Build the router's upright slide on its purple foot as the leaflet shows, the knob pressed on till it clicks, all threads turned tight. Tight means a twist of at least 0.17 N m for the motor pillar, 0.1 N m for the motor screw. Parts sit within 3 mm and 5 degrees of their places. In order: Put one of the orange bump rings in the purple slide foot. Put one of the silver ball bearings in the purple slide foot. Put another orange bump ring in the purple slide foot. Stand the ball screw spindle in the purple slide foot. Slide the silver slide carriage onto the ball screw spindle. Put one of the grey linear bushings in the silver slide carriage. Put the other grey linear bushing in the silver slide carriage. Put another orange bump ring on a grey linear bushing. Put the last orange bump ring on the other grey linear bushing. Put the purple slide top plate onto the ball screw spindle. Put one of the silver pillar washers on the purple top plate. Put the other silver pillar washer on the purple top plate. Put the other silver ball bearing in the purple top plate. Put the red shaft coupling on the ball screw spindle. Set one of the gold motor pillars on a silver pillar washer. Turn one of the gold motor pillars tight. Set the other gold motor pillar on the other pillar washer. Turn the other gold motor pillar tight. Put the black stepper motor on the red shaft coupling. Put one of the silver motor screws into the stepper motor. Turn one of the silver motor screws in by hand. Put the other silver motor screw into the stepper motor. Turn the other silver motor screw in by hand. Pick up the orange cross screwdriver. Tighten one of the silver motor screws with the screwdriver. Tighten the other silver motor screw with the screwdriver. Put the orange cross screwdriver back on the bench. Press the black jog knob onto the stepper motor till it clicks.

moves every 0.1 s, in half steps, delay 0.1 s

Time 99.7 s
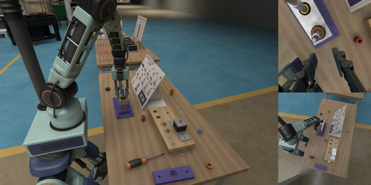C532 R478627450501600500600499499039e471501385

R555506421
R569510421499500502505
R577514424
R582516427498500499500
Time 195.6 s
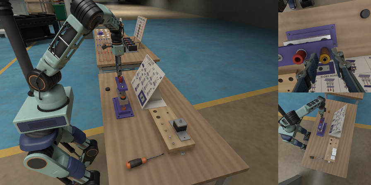C532 R469607496500600500457500590033e455513413

R500500500500542500500
R500500500500588500500
R500500500500606500500
R500500500498610499500
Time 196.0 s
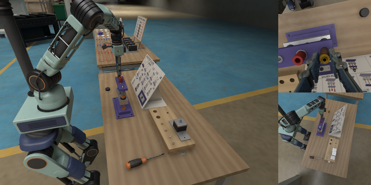C532 R469607496500600501478499597023e453511414

R500500500498612499500e461470524
R500500500500610500500
R500500500500610500500
R500500500500612500500
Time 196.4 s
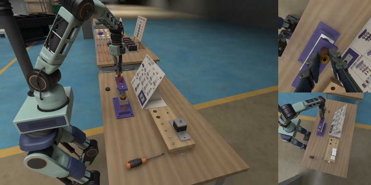C532 R469607496500600500548500588023e444504419

R500500500498612499500
R500500500498612499500
R500500500500610500500
R500500500500610500500e478492515
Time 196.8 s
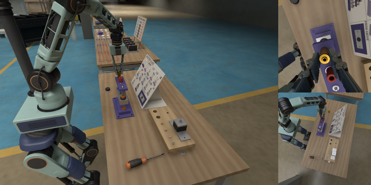C532 R469607496500600500599500514023e436499424

R500500500500610500500
R500500500500610500500
R500500500500610500500
R500500500500610500500
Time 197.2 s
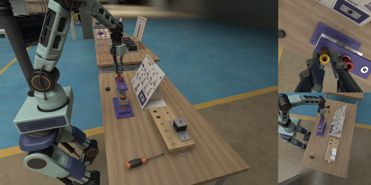C532 R469607496500600501577500436023e431497428

R500500500500612500500
R500500500500610500500
R500500500500610500500
R500500500500612500500
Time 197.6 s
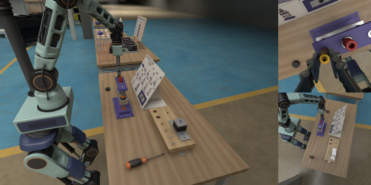C532 R469607497500600501505501400023e426496431

R500500500500610500500e491498509
R500500500500610500500
R500500500500612500500
R500500500498604499500
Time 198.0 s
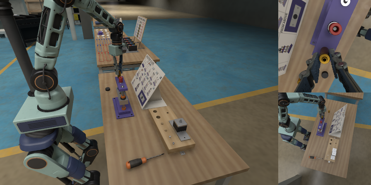C532 R469607497500600501429501429023e424495433

R500500500498564499500
R500500500500524500500
hold
hold
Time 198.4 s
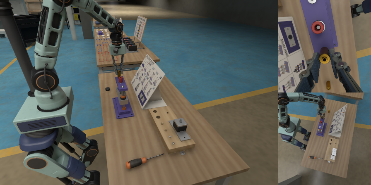C532 R469607497500600500404501471023e422495435

R500500500500522500500
R500500500500542500500
R500500500500534500500
hold
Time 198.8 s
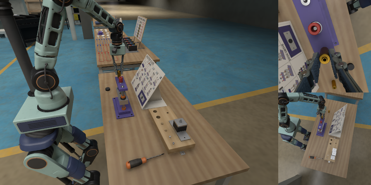C532 R469607497500600501401500487023e421495435

hold
R500500500500522500500
R500500500500542500500
R500500500500532500500
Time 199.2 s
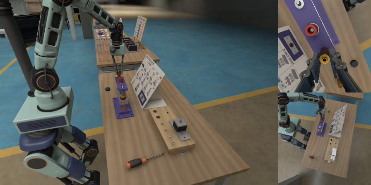C532 R469607497500600501400500499022e421495435

hold
hold
R500500500500504500511
hold
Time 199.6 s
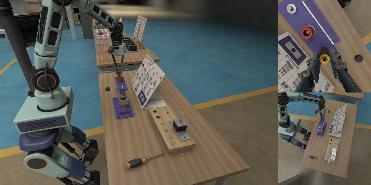C532 R469607497500600501401500512022e421495436

hold
hold
hold
hold
R500482500500496500500
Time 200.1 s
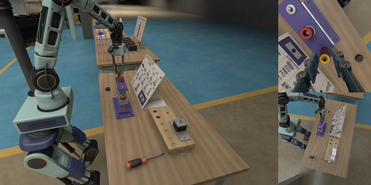C532 R469607497500600501401500513033e421495436

R499466502500492500500
R500462509500488500500
R497470517500484500500
R498480533500476500500
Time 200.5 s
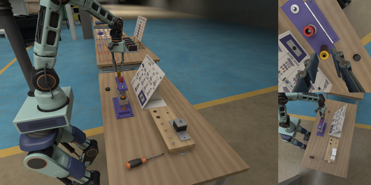C532 R469601497500600501400500508033e419494435

R493494549500468500500
R491516570500450500500
R491534586500432500500e552536550
R491546591500420500500
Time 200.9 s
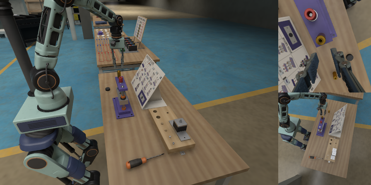C532 R468600507500600501402500482033e423497439

R491552586500414500507
R489554581502412501500
R491554575503412499500
R492554571503414499500
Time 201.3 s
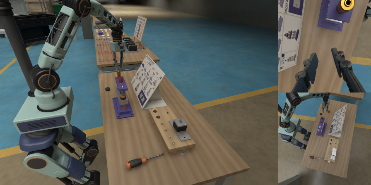C532 R466610526499600499430499428040e434507452

R492554571503414499500
R491558573503412499500e538568551
R491560575503412499500
R492564576503414499500
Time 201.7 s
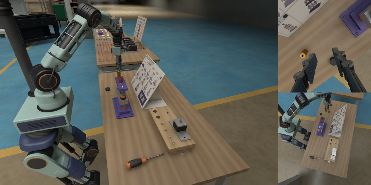C532 R464623542500600500489500401040e442521463

R491568578501416498500
R492572576501422498500
R492572569502434501500
R494566552502450501500
